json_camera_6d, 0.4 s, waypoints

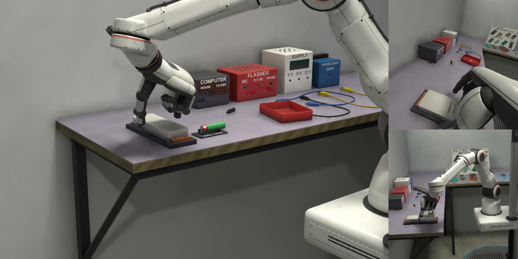R -85 -35 1627, -20 79 58, 83 -18 53, 57, tips 22 13 177, 22 120 178, 9 62 105, -14 57 94, -30 55 85. Camera 471, 0 -96 -28
{"arm": {"position": [-0.085, -0.035, 1.627], "rotation": [-0.525, -0.587, 0.616, 0.828, -0.183, 0.531], "gripper": 0.057, "thumb": [0.022, 0.013, 0.177], "index": [0.022, 0.120, 0.178], "middle": [0.009, 0.062, 0.105], "ring": [-0.014, 0.057, 0.094], "little": [-0.030, 0.055, 0.085]}}

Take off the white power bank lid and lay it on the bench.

{"arm": {"position": [-0.084, -0.018, 1.634], "rotation": [-0.525, -0.587, 0.616, 0.828, -0.184, 0.530], "gripper": 0.046, "thumb": [0.022, 0.021, 0.177], "index": [0.022, 0.112, 0.178], "middle": [0.009, 0.062, 0.106], "ring": [-0.014, 0.058, 0.094], "little": [-0.030, 0.055, 0.086]}}
